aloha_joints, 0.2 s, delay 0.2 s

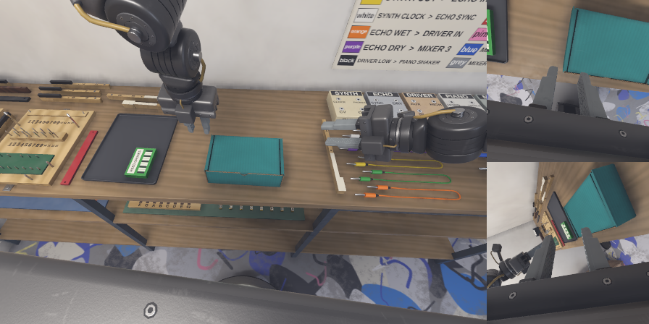R joints 94 61 -104 131 -20 -6 -3, 485 -147 224, 37 78 -50, -21 -45 -87, 36. L joints 126 20 -122 122 -58 10 7, 480 162 212, 16 0 -99, 0 -100 0, 28. Torso joints 736. Base. Head 7 55. Camera 122 8 601, 57 7 -82, 12 -99 0
[2.192, 0.352, -2.136, 2.121, -1.021, 0.172, 0.119, 0.26, 1.632, 1.070, -1.810, 2.280, -0.356, -0.108, -0.051, 0.33, 0.736, 0.000, 0.000, 0.000, 0.123, 0.962]

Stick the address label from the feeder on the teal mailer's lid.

[2.191, 0.357, -2.137, 2.123, -1.021, 0.171, 0.116, 0.26, 1.635, 1.066, -1.808, 2.281, -0.359, -0.111, -0.046, 0.33, 0.736, 0.000, 0.000, 0.133, 0.124, 0.961]
